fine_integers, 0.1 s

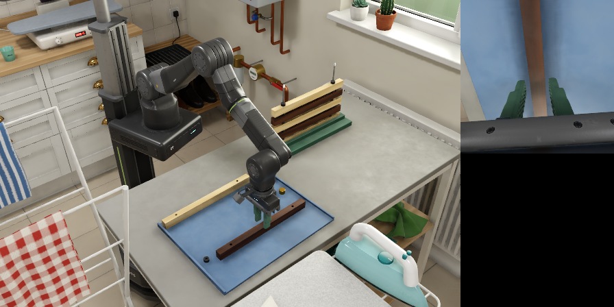R 683 -232 55, 0 0 -100, -96 29 0, 31. Base. Camera 1261 -1156 1146, -48 64 -60, 82 57 -4
68312,-23171,5457,-18718,25199,51,3091,0,0,0

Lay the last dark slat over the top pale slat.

68310,-23123,5501,-18728,25195,31,3091,-15,25,0
